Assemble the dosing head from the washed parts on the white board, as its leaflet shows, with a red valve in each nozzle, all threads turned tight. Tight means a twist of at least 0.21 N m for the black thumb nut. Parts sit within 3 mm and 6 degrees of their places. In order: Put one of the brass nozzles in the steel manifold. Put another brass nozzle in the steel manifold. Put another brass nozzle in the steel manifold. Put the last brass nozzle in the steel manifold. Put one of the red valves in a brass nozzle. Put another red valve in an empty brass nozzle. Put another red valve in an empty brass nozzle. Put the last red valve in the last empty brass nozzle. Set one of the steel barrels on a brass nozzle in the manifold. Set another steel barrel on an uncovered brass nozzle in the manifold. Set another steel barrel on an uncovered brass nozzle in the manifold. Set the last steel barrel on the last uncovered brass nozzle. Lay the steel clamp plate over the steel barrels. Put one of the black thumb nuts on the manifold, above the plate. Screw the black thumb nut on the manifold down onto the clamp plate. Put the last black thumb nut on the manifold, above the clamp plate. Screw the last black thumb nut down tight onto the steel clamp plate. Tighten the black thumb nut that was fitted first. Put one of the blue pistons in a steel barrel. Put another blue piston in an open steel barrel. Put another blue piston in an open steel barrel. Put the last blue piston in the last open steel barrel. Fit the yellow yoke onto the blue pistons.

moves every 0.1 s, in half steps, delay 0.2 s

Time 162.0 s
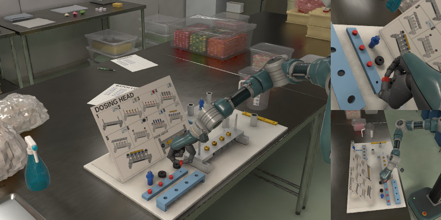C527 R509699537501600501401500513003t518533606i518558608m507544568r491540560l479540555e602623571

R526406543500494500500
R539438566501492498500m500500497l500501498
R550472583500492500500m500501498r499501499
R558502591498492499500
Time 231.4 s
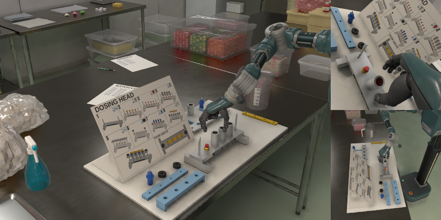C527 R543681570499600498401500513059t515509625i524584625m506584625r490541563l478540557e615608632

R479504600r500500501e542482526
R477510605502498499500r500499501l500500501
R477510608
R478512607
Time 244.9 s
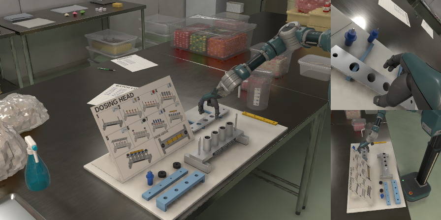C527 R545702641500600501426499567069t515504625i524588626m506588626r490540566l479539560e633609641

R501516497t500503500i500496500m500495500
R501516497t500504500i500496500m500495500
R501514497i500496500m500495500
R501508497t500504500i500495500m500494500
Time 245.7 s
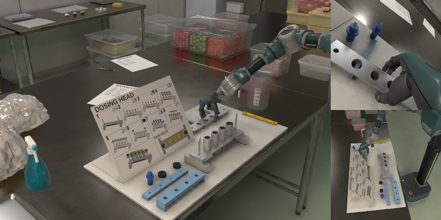C527 R545707641500600501426499567049t515513625i524577626m506576626r490540566l479539560e632613640

Rt500505500i500499500
Rt500505499
Rt500506499i499495499m500498500
Rt501518496i499486497m500491498r500501498l500500498
Rt502530491i498480495m500484495r500500497
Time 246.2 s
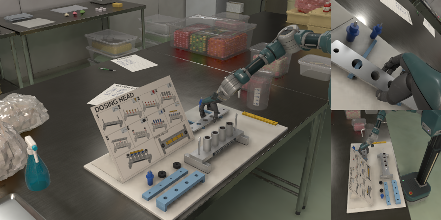C527 R545708641500600501426499567044t515517625i524576626m506576625r490540566l479539560e632613640

Rt503534490i498479495m500483495l501500497
Ri498478495m499483495r500500497
Rt503534489r500500497l501501497
R501496497
R501486497r500500497l500500498
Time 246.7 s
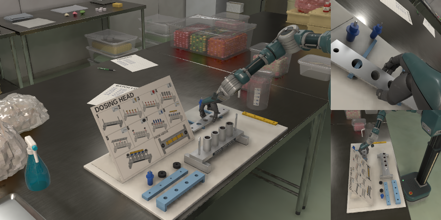C527 R545708641500600501426499567040t515519624i524574626m506574625r490540563l479539557e632613640

R501470497l500500498
R501446497e508468509
R500424493r500501498l500501498e512456512
R503400486e517448513
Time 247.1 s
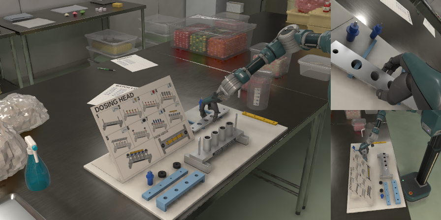C527 R546706641500600500426500567040t515519624i524573626m506574625r490540559l479540554e633612640

R506388475e524448513
R511392456r500501499l500501499e517452508
R518410433e510462505
R520436410e496474498
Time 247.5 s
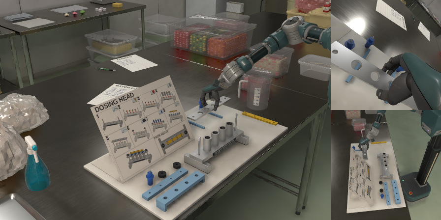C527 R546689639499600501426499568040t515519624i524573626m506574625r490541558l479541552e636602643

R524462397t504535488r499501499e485488495
R518478388e464496487
R508480387e447502478
R496484385e434502472
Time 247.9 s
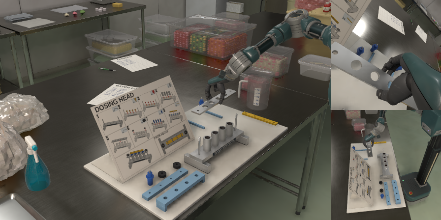C527 R550676623500600501426499567040t515519624i524573626m506574625r490542557l478542551e637597643

R487486386e424504464
R475486389502500499500e414502454
R468486393e414506447
R468490405e423504446
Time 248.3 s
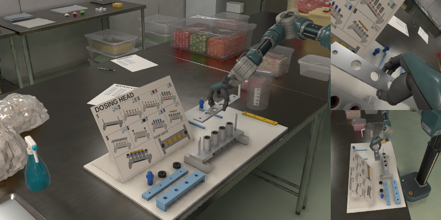C527 R550673600499600501426499568040t515519624i524573626m506574625r490542556l478542551e624597638

R474496422
R484508451
R492514475
R499512491
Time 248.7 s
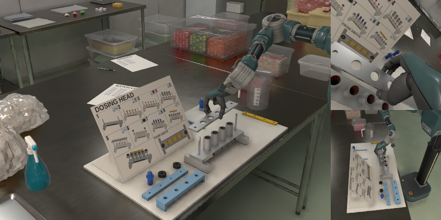C527 R543673581500600501426499568040t515519624i524573626m506574625r490542556l478542551e608598628

hold
hold
Rt505535489i497479494r500501499
Rl501498502
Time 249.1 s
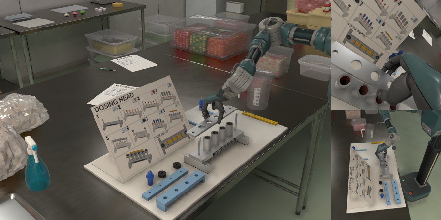C527 R542675578500600501426499568040t515519624i524573626m506574625r490542556l478542551e606601625

hold
Rl501498502
Rl502498502
Rt502535488
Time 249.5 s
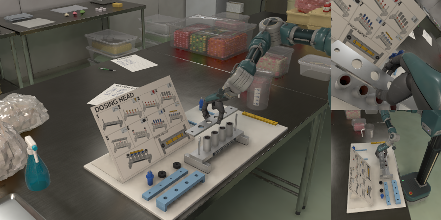C527 R542675578500600501426499568040t516518624i523573626m506573625r490543556l479540553e606601625

hold
hold
hold
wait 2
R504494495
